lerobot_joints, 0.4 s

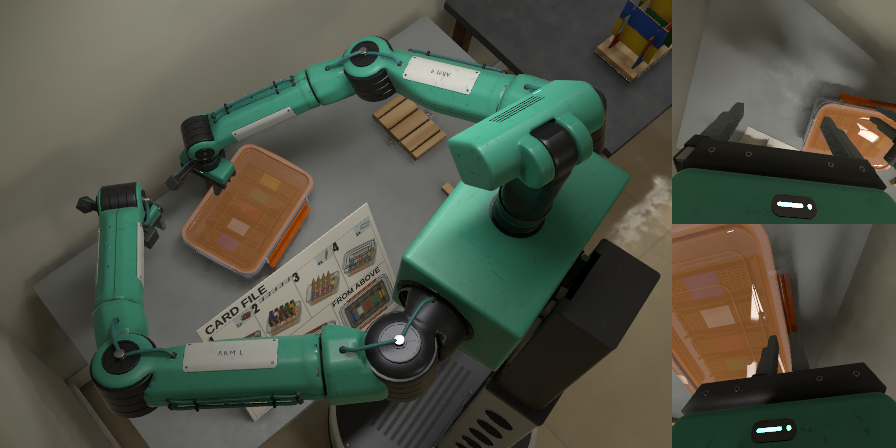R joints 71 -2 -101 48 84 -69 -45, 668 52 101, -3 1 -100, 99 13 -2, 17. L joints 82 42 -103 84 -94 71 -128, 647 276 200, -1 0 -100, 14 -99 0, 110. Torso joints 800. Base. Camera -10 584 1749, 22 -35 -91, -80 -60 3
{"right_j1.pos": 70.8, "right_j2.pos": -2.0, "right_j3.pos": -101.4, "right_j4.pos": 47.8, "right_j5.pos": 83.8, "right_j6.pos": -69.5, "right_j7.pos": -44.6, "right_grip.pos": 15, "left_j1.pos": 82.0, "left_j2.pos": 41.9, "left_j3.pos": -103.1, "left_j4.pos": 84.4, "left_j5.pos": -94.3, "left_j6.pos": 71.1, "left_j7.pos": -127.9, "left_grip.pos": 100, "t1.pos": 800.5, "forward.pos": 0.0, "left.pos": 0.0, "turn_left.pos": 0.0}

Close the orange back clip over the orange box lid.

{"right_j1.pos": 73.6, "right_j2.pos": 2.7, "right_j3.pos": -101.9, "right_j4.pos": 57.9, "right_j5.pos": 83.4, "right_j6.pos": -68.2, "right_j7.pos": -39.9, "right_grip.pos": 15, "left_j1.pos": 81.4, "left_j2.pos": 41.8, "left_j3.pos": -102.6, "left_j4.pos": 84.1, "left_j5.pos": -93.4, "left_j6.pos": 71.2, "left_j7.pos": -122.0, "left_grip.pos": 100, "t1.pos": 800.0, "forward.pos": 0.0, "left.pos": 0.1, "turn_left.pos": 0.0}
